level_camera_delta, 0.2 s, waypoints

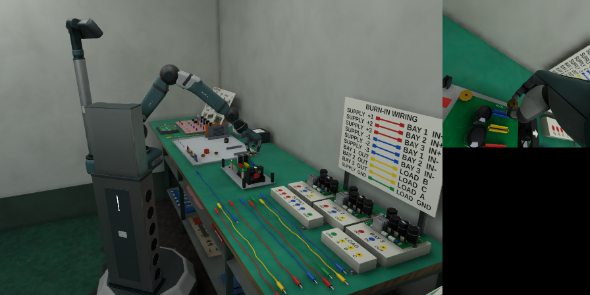R 153 597 1624, 0 100 1, 100 0 0, 11, tips 15 28 124, 15 62 125, 6 45 63. Base. Camera 1527, -1 33 94, 100 3 0

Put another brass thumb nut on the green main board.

R519520462500507499489t501508498i501492498m500500500 B500500500
